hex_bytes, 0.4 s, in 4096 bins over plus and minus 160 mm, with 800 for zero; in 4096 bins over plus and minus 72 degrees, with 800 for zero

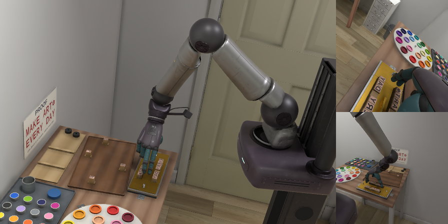R 77 948 1263, 0 100 0, -21 0 -98, 96, tips 15 -11 123, 23 103 125, 6 103 125, -10 40 66, -22 39 59. Base. Camera 1005, 7 51 86, 99 -14 0

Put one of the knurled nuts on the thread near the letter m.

5E67467C980380289E6958038E48048006FE803800751803800800800800800800800800800
